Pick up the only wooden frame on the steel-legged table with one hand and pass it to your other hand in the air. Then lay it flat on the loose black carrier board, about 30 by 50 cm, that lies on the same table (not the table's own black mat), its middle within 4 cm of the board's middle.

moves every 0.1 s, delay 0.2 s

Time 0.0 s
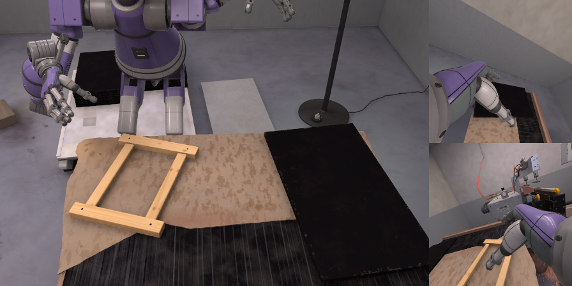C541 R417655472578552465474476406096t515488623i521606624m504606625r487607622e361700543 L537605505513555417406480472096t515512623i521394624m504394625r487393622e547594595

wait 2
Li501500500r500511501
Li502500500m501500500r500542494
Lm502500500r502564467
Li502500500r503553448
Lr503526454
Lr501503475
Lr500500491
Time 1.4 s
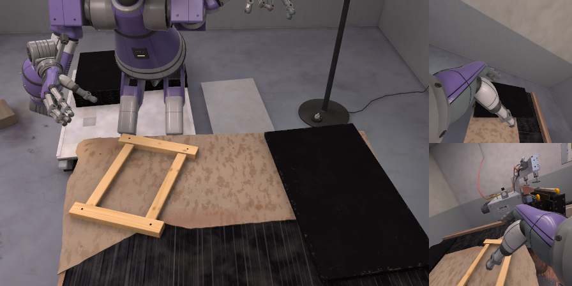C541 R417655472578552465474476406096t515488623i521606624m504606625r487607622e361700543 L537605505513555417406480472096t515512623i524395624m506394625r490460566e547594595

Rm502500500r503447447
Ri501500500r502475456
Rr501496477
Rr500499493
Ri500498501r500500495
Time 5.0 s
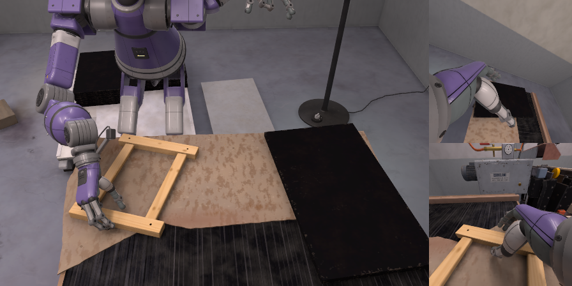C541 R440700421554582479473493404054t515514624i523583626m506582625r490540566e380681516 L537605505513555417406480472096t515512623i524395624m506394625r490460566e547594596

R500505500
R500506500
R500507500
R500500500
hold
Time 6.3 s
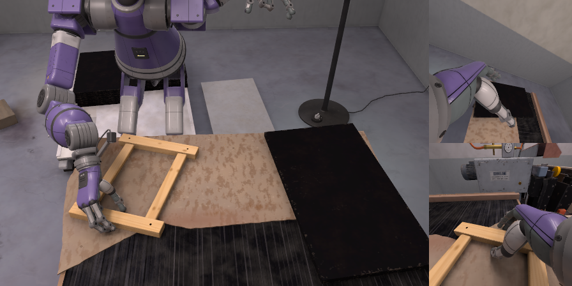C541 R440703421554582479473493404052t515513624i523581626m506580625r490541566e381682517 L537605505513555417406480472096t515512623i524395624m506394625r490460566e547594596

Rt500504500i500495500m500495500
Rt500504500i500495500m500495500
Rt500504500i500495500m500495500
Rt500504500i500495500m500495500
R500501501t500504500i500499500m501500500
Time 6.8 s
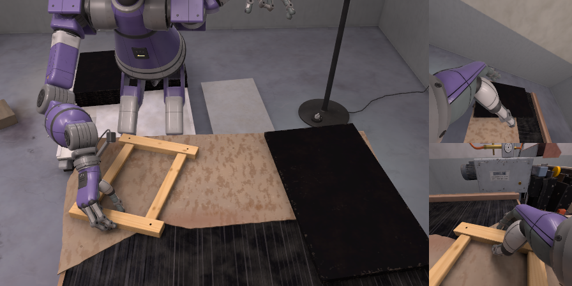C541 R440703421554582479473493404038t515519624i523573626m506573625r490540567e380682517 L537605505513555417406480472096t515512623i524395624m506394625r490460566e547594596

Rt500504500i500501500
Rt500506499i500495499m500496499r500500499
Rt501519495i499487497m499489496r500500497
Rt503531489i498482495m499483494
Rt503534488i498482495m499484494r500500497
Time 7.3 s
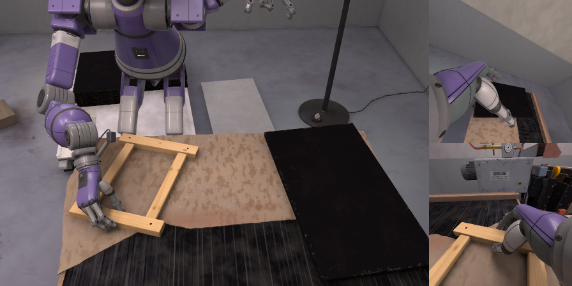C541 R440703421554582479473493404033t515523624i524571626m506570625r490540566e380683517 L537605505513555417406480472096t515512623i524395624m506394625r490460566e547594596

Rt503534487i498482495m500483494r500500497
hold
Rr500500497
Ri498481494
Rr500501497
R500499499 L499501499t500497501i500506501m500503500
R501493500 L496505492500503499500t500492501i500511501m500508500
R502485500i497482495r500501497 L493510483501507497500t500488501i500514501m500512500
R504472501499502500500t502531489i498484495m498485494 L488517472502511495500t500489501i500512500m500512500
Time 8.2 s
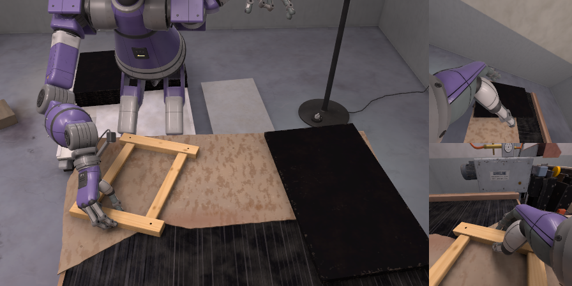C541 R440703421554582479473493404030t516524624i524569625m507568625r489541559e380682517 L537605505513555417406480472096t515512623i524396625m506394625r490460566e547594595

R507463503499504500500t503533488i498484495 L484523464502514494500t500488500i500510500m500512500
R513458506498507499500t505536487i498484495m499484494r500501498 L482527459502516494500t500490500i500504500m500510500
R519458509498510499500t507536486 L481529458502517494500t500496500i500504500m500505500
R527459512498512499500t510537486i498486496e523488492 L481531458502518493500i500499500m501500500
R532465515498512499500t513536487e527486492 L482532459501517493500t500493500i500505500m500503500r500500499
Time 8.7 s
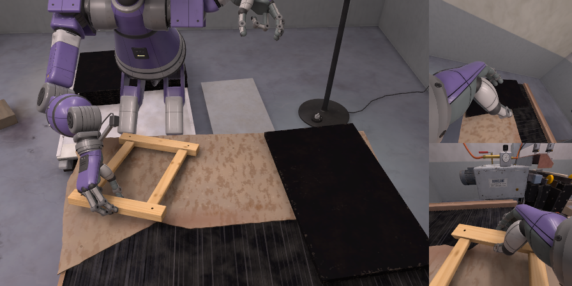C541 R443688423552581474468491406030t510523624i524566625m506568625r489542556e383679515 L530614490502557418401489490066t515495625i524414626m506412625r490460566e549593585

R536471516498513499500e525480490 L483533461501517494500t500499500i500501500m500502500r500501500
R537477516499512499500t515536486e522473488 L483535462502517494500t500495500i500503500m500504500r500500499
R534483515499510500500e520472489 L485538464502517494500t500501500i500499500m500501500r500500501
R531487514500508499500t514537485e519473491 L485541466502518493500e504516468
R524492511500505499500e515478493 L487543471501517493500m500499500e508525471
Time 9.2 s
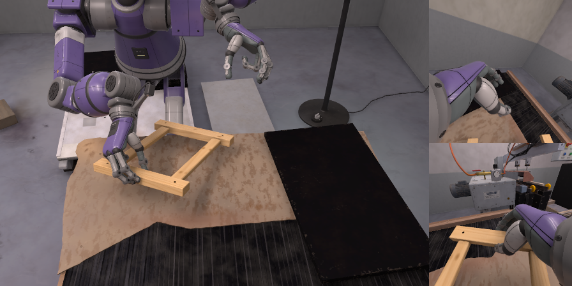C541 R460671429546579458447486416030t510522624i524566625m507568625r489543555e395671510 L520632468484561422402501521059t515490625i524417626m506416625r490460566e549593568

R518494508501503499500e510482495 L489544475501517494500e509529475
R510497505e506487496 L493543481501515495500e510531481
R506498503e502491497 L496539487501513495500e508526487
L498531494501510496500
L499521497501507497500
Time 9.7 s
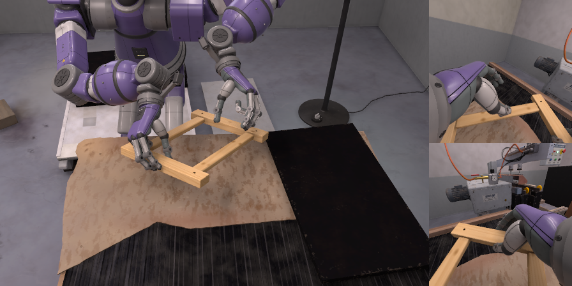C541 R471667434542578453439485422030t514523624i524567625m507568625r489543555e402660507 L513655454469566432414510549059t515491625i524416626m506416625r490460567e551604554

L500510499
Rt512537485i497485495 L500503500500501500500
R500499500502500499500
hold
hold
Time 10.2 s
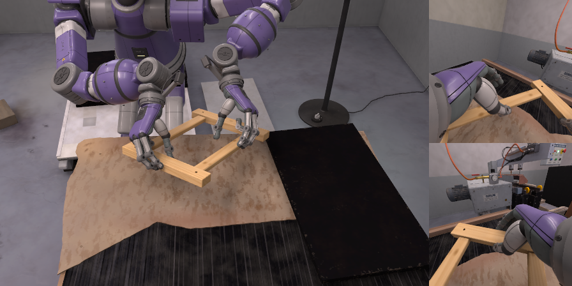C541 R472667435542578453440485422030t514523624i524567625m507568625r489543555e402659506 L512665452465569436420513558060t515491625i524416626m506416625r490460567e553610552

L499504502500499499500t500498500i500502500m500503500
L498508503t500496500i500504500m500505500e502508497
L498512502500498499500i500505500m500505500e502512494
L499514501499498499500t500496500i500504500m500504500e500510492
L498514499499498498500t500496500r500500499e498506490
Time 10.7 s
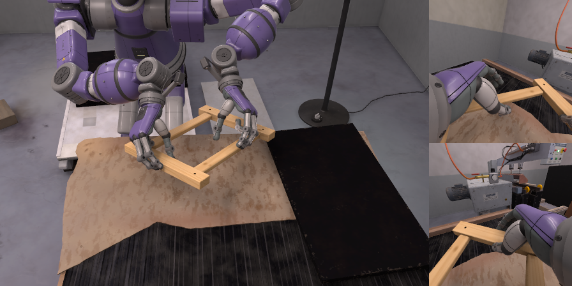C541 R472667435542578454440486422030t516522625i524567625m507567625r489543555e402659506 L511666453466569436420514558056t515489625i524418626m506418625r490460567e553611551

L498511498500498498500t500488498i499506499m500506498r500500497e498506490
L499509499t500497500i500505500m500505500r500500499e499506493
L500506499500499500500t500496500i500505500m500505500r500500501e500506496
L500503500t500498500i500504500m500498501
Lt500496500i500505500r500500501
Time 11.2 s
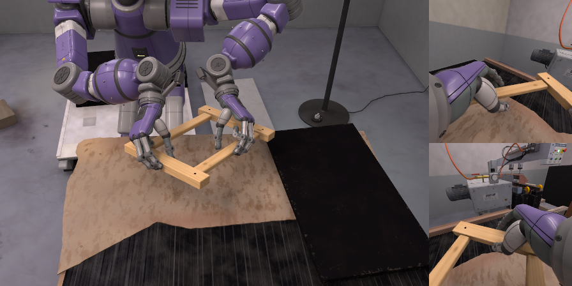C541 R472667435542578454440486422030t516522625i524567625m507567625r489543555e402659506 L511672453470570435418516555039t515479624i523425625m506425624r490460565e553615547

Lt500496500i500502500
Lt500497500i500499500
Lt500496500i500499500
R500499500501501498500
Lt500497500
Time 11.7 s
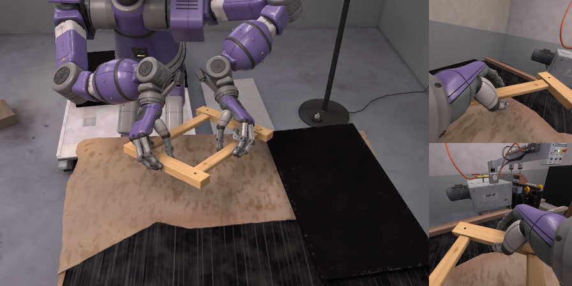C541 R472667435542578454440486421030t515522624i524567625m507568625r489543555e402659506 L511673452470569434418516554035t515476624i524427626m506423625r490460566e553616546

Lt499497500
R500499501501500499500 Lt499497500
Lt500497500
Lt500497500
Lt500497500
hold
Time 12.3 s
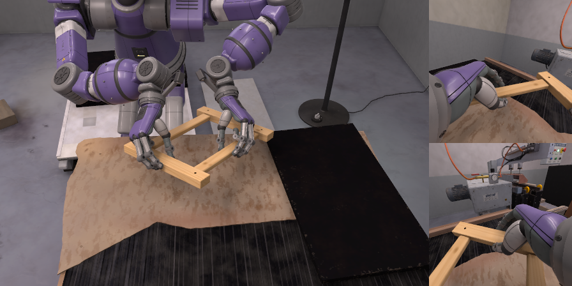C541 R472667435542578453439486422030t515522624i524567625m507568625r489543555e402659506 L511673452470569434418516554030t515470624i524427626m506423625r490460566e553616546

Lt500500501
Lt501491497i499507499m500506499r500500498
Lt502480492i499513497m500511497r500500497
R500500500500500500500t509529491i498489497m498488496 Lt503472487i498517495m500515495
Rt503510498i499496499m499496499 Lm500512496r500500497
R499501500t500499500i500501500m500501500e497495498 Li498517496r500500497
Rt500499500 Lt503474489
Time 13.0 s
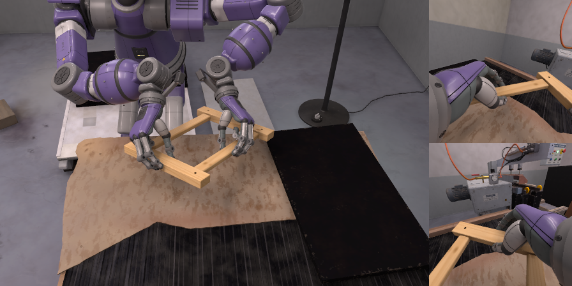C541 R472667435541578453440485422030t515522625i523567625m506568625r489543555e402659507 L511673452470569434418516554023t515466623i523428625m506428624r490460564e553616546

Rt501499500i500502500m501502500 Lt504473489m499511497r500500497
Rt501499499i500503500m501503500 Li499515496
R500498500t501496499i500506500m500506500r500499502
R498487500t501492499i500512500m500511500r500499505e496486495 Lt505471487r500499497
R494474501t501487499i500516500m499515500r501498508e489472491 L501499500500500500500
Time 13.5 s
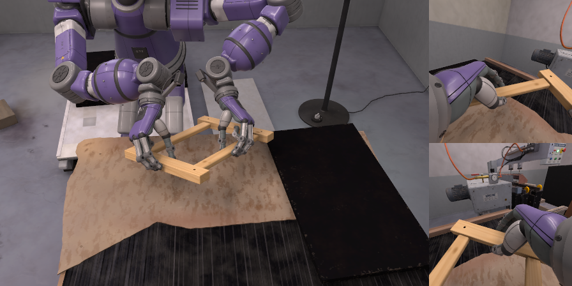C541 R472667435542578453439486422038t515517624i523570625m507570625r489543555e401658506 L511673452471569434418517554023t513468624i524430625m506429624r490460559e553616546

R481464502500498500500t500487500i500517500m499516500r501498507e475464489 L508499500501498500500t508471487i498512497
R468463503500494500500t500492500i500511500m499510500r500499505e461473492 L518498500501496501500t511471488r500499499
R455470504500489500500i500504500r500500503e447488497 L530498500502493502500
R451481505501485500500r500500502 L540498500503490502500t513471487m499512496r500498499
R450489504501485500500t500501500 L550499500504488502500
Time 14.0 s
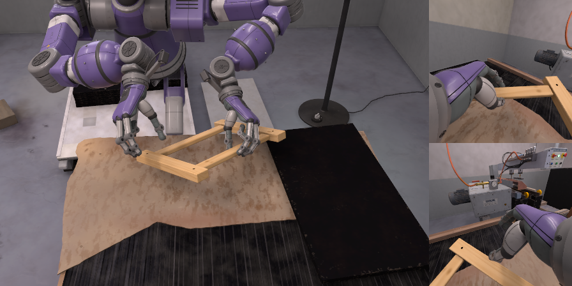C541 R462652436544578455444485419072t515503624i524590625m506589625r490540564e391646502 L516673452473570434416516551023t509467624i524432624m507427624r490458556e554617548

R457495503500487500500 L553500500505487502500
R469499503500492500500 L555500500504487503500t513470487
R479500502500495500500 L555501500504487503500
R489501501 L555503500504487502500
L554504499504487502500
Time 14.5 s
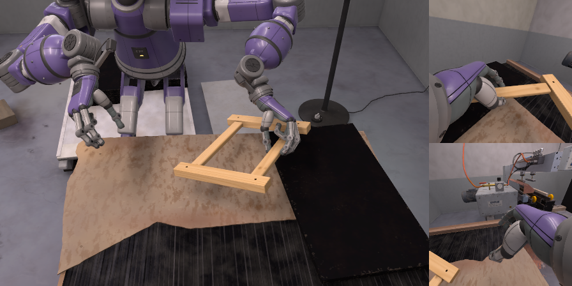C541 R441648438553578466462486409071t515504624i523590625m506590625r490540566e365648506 L544674452485573434406510532023t512468624i524431625m506428624r490457556e558622557

L554505499504486502500
L555506500504486502500
L554508500504487502500
L553510500504487502500
L551513499504487502500
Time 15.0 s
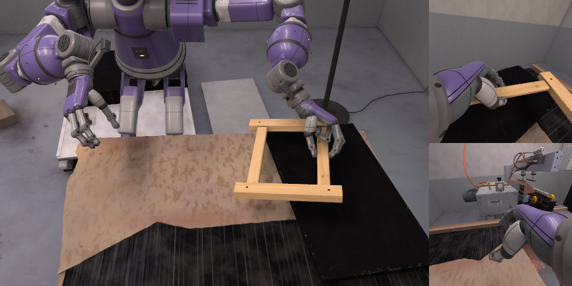C541 R439648438553578467463486408071t515504624i523590625m506590625r490540566e362649507 L574677452498578437401505509023t514468624i524431625m506428624r490457556e558623557

L549515499504487502500
L545516499503488502500
L538515499503490502500
L527512499502492502500
L517508500501495501500
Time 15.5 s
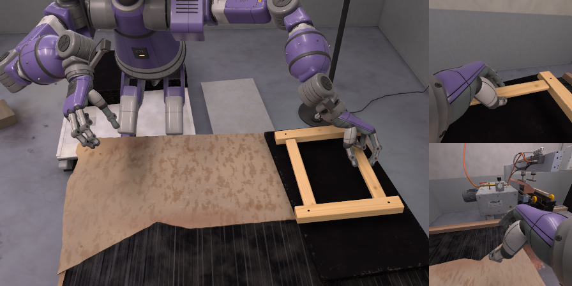C541 R439648438553578467463486408071t515504624i523590625m506590625r490540566e362649507 L600685452509582443401502487023t514468624i524430625m506429624r490457556e554621546

L508504500t510470487i498514497m499510498
hold
hold
hold
hold
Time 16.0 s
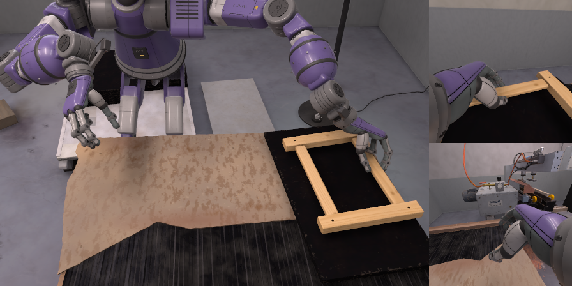C541 R439648438553578467463486408071t515504624i523590625m506590625r490540566e362649507 L607688451512583445402501481023t516467624i524430625m506429624r490457556e551623539

hold
L499499501500499501500
hold
L500499501500500501500t506471487i498516496
hold
hold
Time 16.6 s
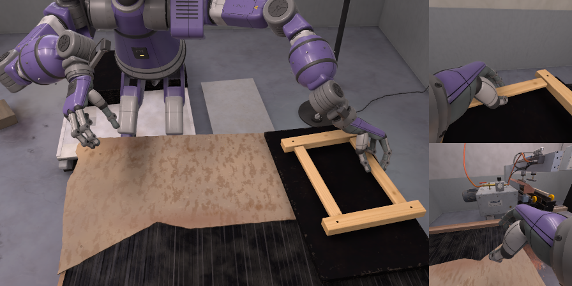C541 R439648438553578467463486408071t515504624i523590625m506590625r490540566e362649507 L606688452512583446402501480023t517467624i524429625m506429624r490457556e551623539

L499503500
L498509500500501500500
L498514500500503500500
L499516500499504501500
L500516501499503501500
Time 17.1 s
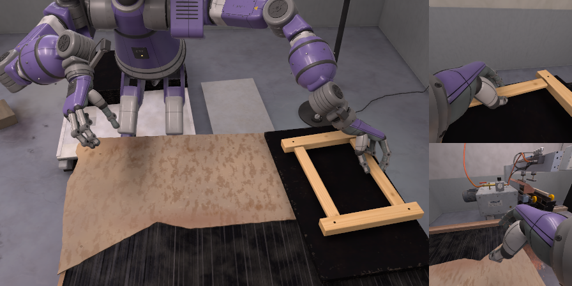C541 R439648438553578467463486408071t515504624i523590625m506590625r490540566e362649507 L606690452512583446402502481023t516467624i524430625m506429624r490457556e551624538

L500514501
L500510500500501500500
L499506500
L499502501
hold
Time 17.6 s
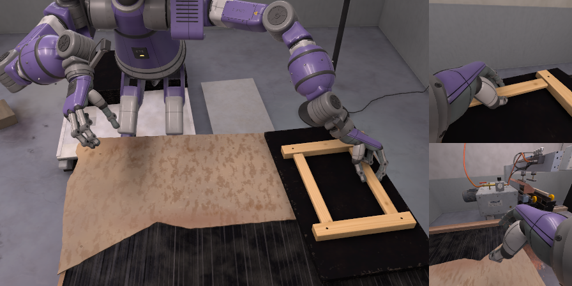C541 R439648438553578467463486408071t515504624i523590625m506590625r490540566e362649507 L606698452510583445401502486023t516467624i524429625m506429624r490457556e551627537

L500502501t505471487
hold
Lt504478491i498512497m500507498
Lt502492498i499504500m500502500
L500502500t500501500i500499500m500499500
L500502500t500501500
Lt501501500i500498500m500497501
Lt501501500i500497500m500497501
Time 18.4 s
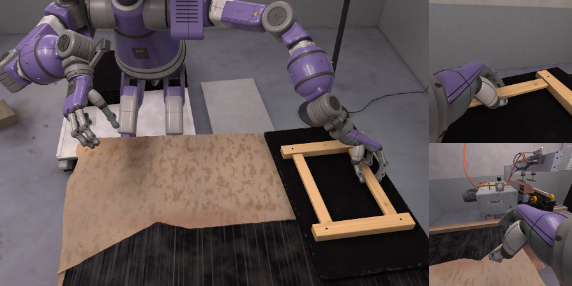C541 R439648438553578467463486408071t515504624i523590625m506590625r490540566e362649507 L606699452509583445401502486026t516470625i523429626m506429624r490457556e551628537

L500501501t501506500i500494500m499492501r500501502
L500495501t500517499i500489500m499484501r500501505
L500487501t499521500i500485500m499476501r500501505
L499476501t499520500i500485500m500480501r500501505
L496469504t499512500i500491500m501492500r500501505
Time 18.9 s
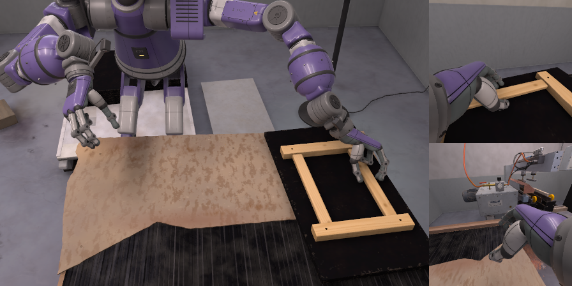C541 R439648438553578467463486408071t515504624i523590625m506590625r490540566e362649507 L606697452509583445401502486046t516480624i523420626m506418625r490458559e551627538

L493467507i500498500m501502500r500501504
L490469511i500502500m500506500r500501503
L487473514m500505500r500501502
L485479515
L487487513m500502500
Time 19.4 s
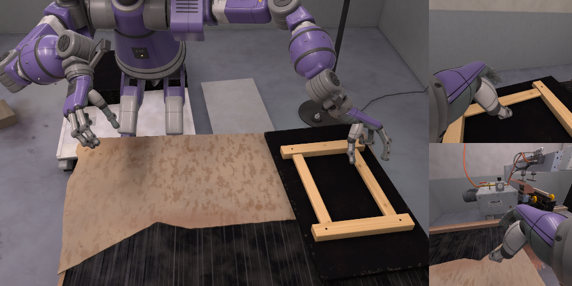C541 R439648438553578467463486408071t515504624i523590625m506590625r490540566e362649507 L602681456509583445401502486072t515496624i523410626m506408625r490459565e555621547

L491493510
L495498505
hold
hold
hold
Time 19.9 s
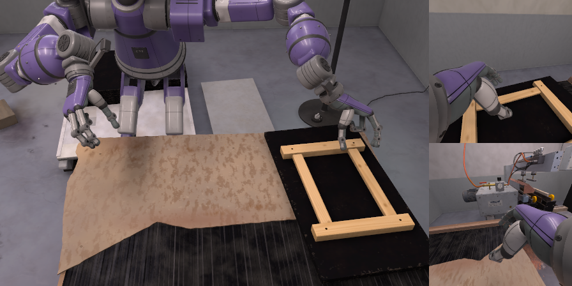C541 R439648438553578467463486408071t515504624i523590625m506590625r490540566e362649507 L597676461509583445401502486071t515496624i523410626m506411625r490460566e558623557

hold
hold
L501500499
hold
hold
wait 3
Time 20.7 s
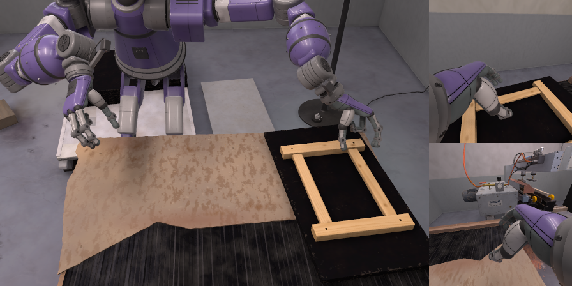C541 R439648438553578467463486408071t515504624i523590625m506590625r490540566e362649507 L597676460509583445401501486071t515496624i523410626m506411625r490460566e558623557

hold
hold
hold
hold
hold
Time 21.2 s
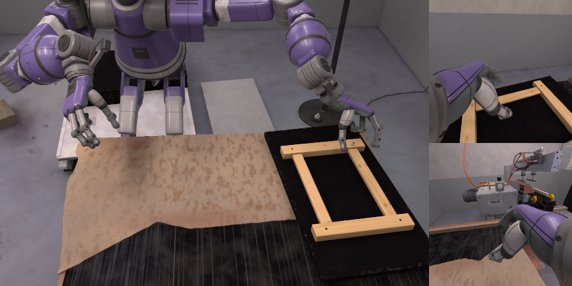C541 R439648438553578467463486408071t515504624i523590625m506590625r490540566e362649507 L597676460509583445401501486071t515496624i523410626m506411625r490460566e558623557

done
